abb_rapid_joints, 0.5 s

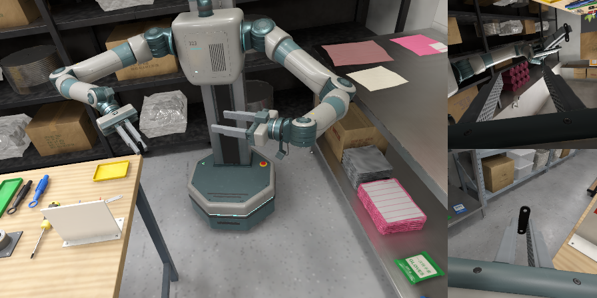R joints 76 59 -76 120 -114 32 23, 668 -141 149, 60 68 -43, 74 -67 -3, 15. L joints 66 43 -58 79 -26 80 -78, 606 129 210, -33 -94 -6, 94 -33 0, 70. Torso joints 634. Base. Camera 1381 311 736, -76 -18 -63, -14 98 -12
T_ROB_R: MoveAbsJ [76.2,58.9,-76.5,119.7,-114.5,32.1,22.7], vmax, fine, tool0;
T_ROB_R: g_MoveTo 15.3;
T_ROB_L: MoveAbsJ [66.3,42.7,-57.5,79.3,-25.7,80.5,-77.6], vmax, fine, tool0;
T_ROB_L: g_MoveTo 70.4;
Set_torso [634.3];
Set_base [0.0,0.0,0.0];

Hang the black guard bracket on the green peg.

T_ROB_R: MoveAbsJ [72.8,59.2,-73.6,109.4,-129.5,37.6,35.6], vmax, fine, tool0;
T_ROB_R: g_MoveTo 0.0;
T_ROB_L: MoveAbsJ [66.2,42.6,-57.6,79.2,-25.8,80.6,-77.8], vmax, fine, tool0;
Set_torso [636.0];
Set_base [0.1,0.1,0.0];
